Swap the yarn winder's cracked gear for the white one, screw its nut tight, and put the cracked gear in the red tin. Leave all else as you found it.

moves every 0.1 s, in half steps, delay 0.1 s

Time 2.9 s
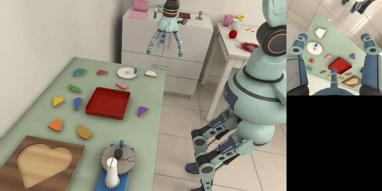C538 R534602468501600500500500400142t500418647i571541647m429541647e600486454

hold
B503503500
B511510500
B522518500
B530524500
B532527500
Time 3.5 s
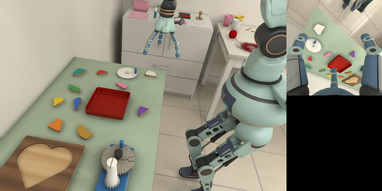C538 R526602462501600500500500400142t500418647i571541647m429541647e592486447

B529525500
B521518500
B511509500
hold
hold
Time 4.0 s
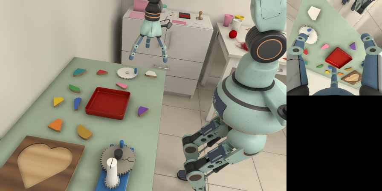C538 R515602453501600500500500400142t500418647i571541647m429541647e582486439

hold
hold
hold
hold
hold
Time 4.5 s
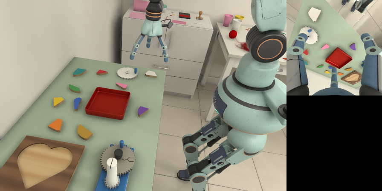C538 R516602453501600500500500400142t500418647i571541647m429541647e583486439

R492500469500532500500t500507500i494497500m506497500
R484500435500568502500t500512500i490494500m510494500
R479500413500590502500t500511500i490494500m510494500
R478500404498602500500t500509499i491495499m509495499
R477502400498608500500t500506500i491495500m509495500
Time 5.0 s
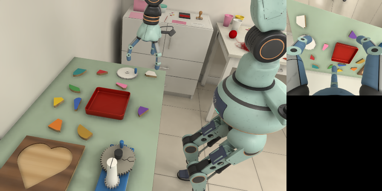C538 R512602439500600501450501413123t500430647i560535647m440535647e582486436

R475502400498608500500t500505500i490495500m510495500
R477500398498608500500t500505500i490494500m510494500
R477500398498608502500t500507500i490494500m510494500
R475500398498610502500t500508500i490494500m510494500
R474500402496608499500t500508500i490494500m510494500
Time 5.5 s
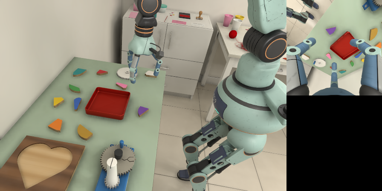C538 R505602411500600501400500498094t500440647i545526647m455526647e576489427

R475502400496608499500t500508500i490494500m510494500
R477502400498608500500t500509500i490494500m510494500
R476500402498608502500t500509500i489494500m511494500
R475500398498610502500t500511500i489494500m511494500
R477500398498608500500t500512500i490494500m510494500
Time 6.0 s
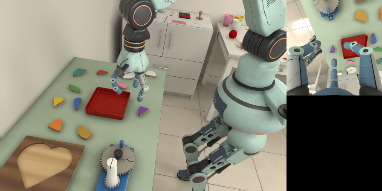C538 R498602381500600500456500590057t500456647i528517647m471517647e567498414

R477502400498608500500t500512500i495497500m505497500
R475502400498608500500t500512500i496498500m504498500
R476500402498606500500t500504499i498499499m503499499
R479500415498594502500t500510497i485491494m515491494
R483500427500580502500t500505500i499499500m501499500
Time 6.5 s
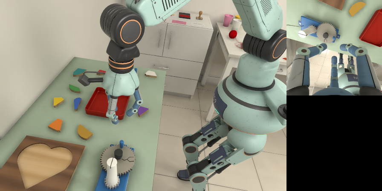C538 R491602354500600500550500587033t500471646i519511645m481511645e559510400

R489500458500546500500t500503501
R496502487498516500500t500502500i499500500m500500499
R500500500t500501501i503502501m497502501
hold
hold
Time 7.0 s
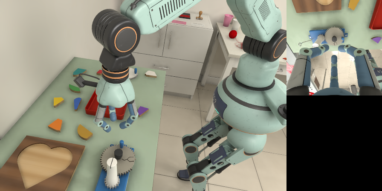C538 R490602349500600500567500574031t500475647i520512646m480511646e558513397

hold
R506532499500498500500
R512564498500496500500
R514588498
R510598497500498502500
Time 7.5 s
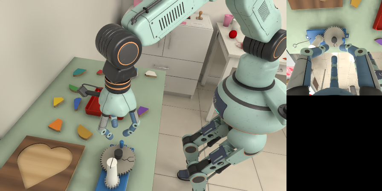C538 R492615349500600500566500575033t500475647i521512647m479512647e556516395

R506592499
R502580498
R500558500500500500500
R500534500
R500514500
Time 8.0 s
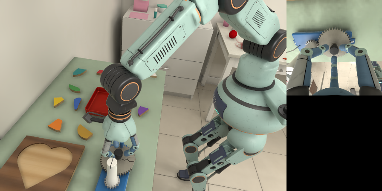C538 R493633348500600500565500576033t500475647i521512647m479512647e552524392

hold
hold
R500500500t500506500i496497500m504497500
hold
Rt500507500i495497500m505497500
Rt500502499i495497500m505498500
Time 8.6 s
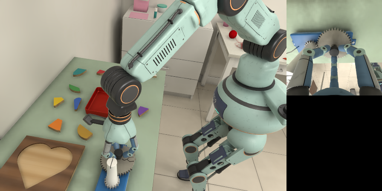C538 R493634348500600500565500576025t500480648i518510647m482510647e552524392

Rt500503499i499500500m502499500
Rt500508497i492496496m508495496
Rt500514493i485492491m515491491
Rt500518491i481489488m520489487
R500500502500492500500t500517492m519489489
R500498502500454500500m519489489
R500498500500412500500
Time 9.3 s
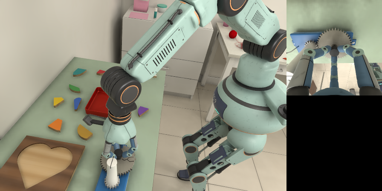C538 R493634348500600500560500580021t500482647i515510646m483508646e552524392

R502498500502392500500i484487490m521492489
R504498501502390500500i488484491m523495489
R502498502500390500500i490482491m524498489
R502498502500390500500i490480491m525500489
R502498502502388502500
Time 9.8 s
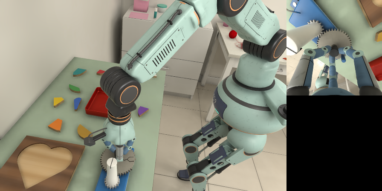C538 R493634348500600500465500594021t500482647i514512646m482506646e552524392

R498498500502388502500i485482489m521496489
R496498499500390500500
R496498499500390500500m518494490
R498498498500390500500
R498498498502390500500
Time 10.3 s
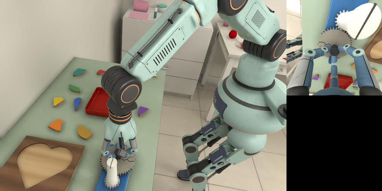C538 R493634349500600500401500517021t500482647i517510647m485508646e552524392

R498498498502388500500
R500498498500390500500
R500498498500388500500
R500496498502390502500
R502496498502388502500
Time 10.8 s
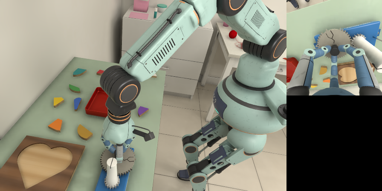C538 R493634349500600500436500423021t500482647i518510647m485508646e552524392

R502498498500388500500t500516492i483483488m518495490
R502496498500390500500
R504496501502390502500
R504496501502390502500
R504496501502388500500
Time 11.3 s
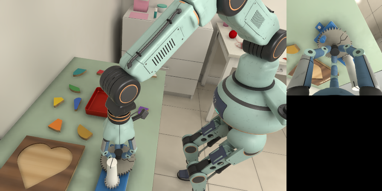C538 R492634348500600500534500406021t500482647i517510647m485509646e552524392

R502496502502390500500
R502496502500388500500
R504496502500390500500
R502496502500390502500
R501496504500390502500
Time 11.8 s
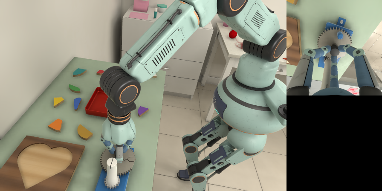C538 R493634348500600500599500483021t500482647i517510647m485509646e552524392

R501496504502398500500i483482488m519495491
R499496504502434500500
hold
hold
hold
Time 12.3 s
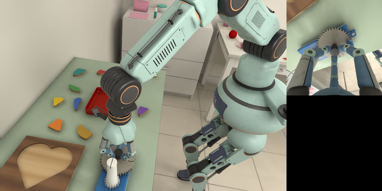C538 R493634348500600500591500541021t500482647i517510647m485509646e552524392

Rt500508497i491491495m510498496
R499496506500504500500t500499500i499500500m500499500
R499486508500518500500t500498500i502501500m498501500
R499476508500536500500t500496500i504502500m497502500
R501480506498566500500t500495499i505503500m497503499
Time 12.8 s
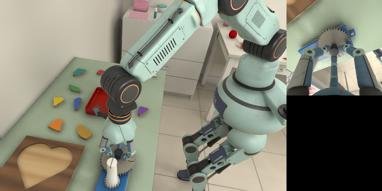C538 R493632349500600500595500532026t500479647i518510647m482511648e553523393

R500492502498592500500t500496499i502502500m497502499
R500500500500606500500
R500502498500606498500m499500500
R500500498500606498500
R500500500500606500500t500501500
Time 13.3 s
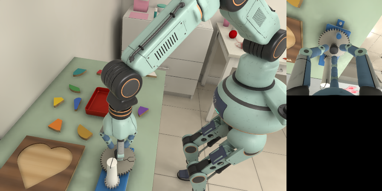C538 R493630349500600500584500446033t500475646i521512647m479512646e553522393

R500500500500608500500
R500498500498606500500
R500500500498606500500
R500500500500608500500
R500500500500606498500
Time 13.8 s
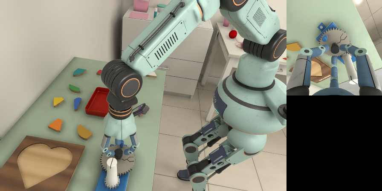C538 R493630349500600500497500400033t500476646i521512647m479512646e553522393

R500500500498606498500
R500500500498606500500
R500500500500606500500
R500500500500608500500
R500500500500608500500
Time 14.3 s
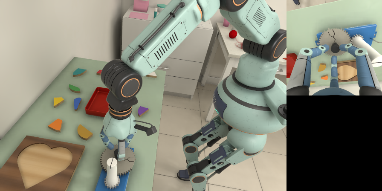C538 R493630349500600500413500450033t500476646i521512647m479512646e553522393

R500500500498606500500
R500500500498608500500
R500500500500606498500
R500500500500608498500
R500500500498606500500
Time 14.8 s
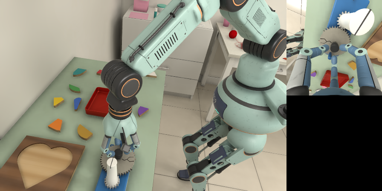C538 R493630349500600500412500547033t500476646i521512647m479512646e553522393

R500500500498608502500
R500500500500606500500
R500500500500608498500
R500500500500606500500
R500502500500602500500
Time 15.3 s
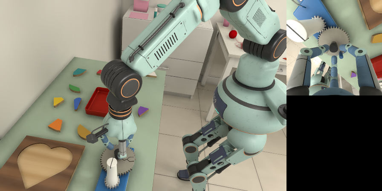C538 R493630349500600500494500600033t500476646i521512647m479512646e553522393

R498514498500580500500
R499524496500548500500
R501518496500522500500
hold
R500500500
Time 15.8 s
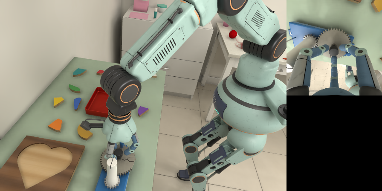C538 R493634348500600500545500589033t500476646i521512647m479512646e552524392

hold
Rt500504500i496497500m504498500
hold
R500500500500498500500t500504500i496497500m504498500
R500500500500496500500t500504500i495497500m504497500
R500500500500496500500t500499500i495498500m500499500
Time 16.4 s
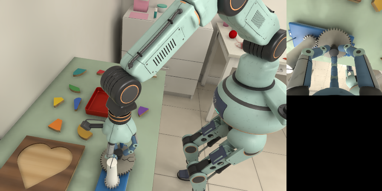C538 R493634348500600500544500590025t500479647i517510647m482510647e552524392

R500500500500496500500t500502499i497499498m503498498
R500500500500490500500t500506497i493496496m508496496
R500500500500454500500t500509497i491494495m511494495
R500500500500416500500
R500500500500398500500i491494495
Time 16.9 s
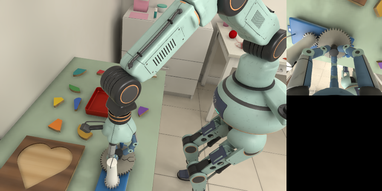C538 R493634348500600500519500598022t500480646i516509646m483509646e552524392

R500500500500396500500t500508497i490493495m511494495
R500500500500396500500t500509496i488493494m512494494
R502500500500396500500t500510495i487492493m514493493
R502500500500396502500
R500498500502394502500
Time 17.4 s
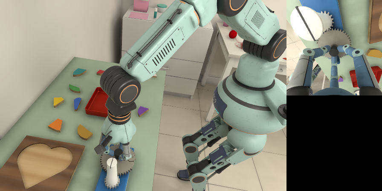C538 R493634348500600500436500577021t500481646i516509646m484510646e552524392

R500498502502398500500
R500500502500398500500
R500498502500396500500
R500498502502396500500
R500500502502396500500
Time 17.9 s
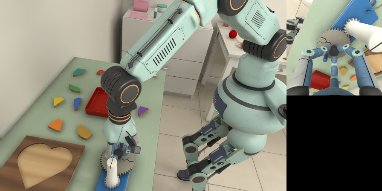C538 R493634348500600500402500479021t500481646i516509646m484510646e552524392

R500498502500394500500
R500498502500396500500
R500498502500398502500
R500498502502396502500
R500498502502396500500
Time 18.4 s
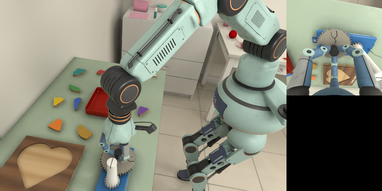C538 R493634348500600500465500406021t500481646i516509646m484510646e552524392

R500498502502396500500
R500498502500396500500
R500498502500396500500
R498498502500396502500
R498498500502398502500
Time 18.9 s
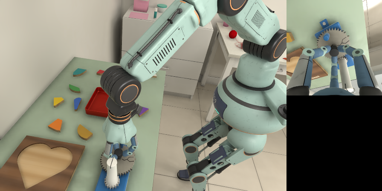C538 R493634348500600500560500420021t500481646i516509646m484510646e552524392

R500498500502396502500
R500498500500396500500
R498498500500394500500
R498498500500396502500
R500498500500402502500
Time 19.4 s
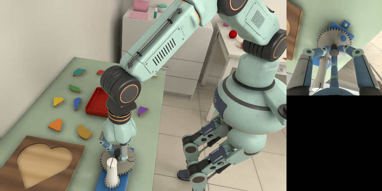C538 R493634348500600500600500506021t500481646i516509646m484510646e552524392

R500498500500440500500
R500498500500478500500
hold
hold
hold
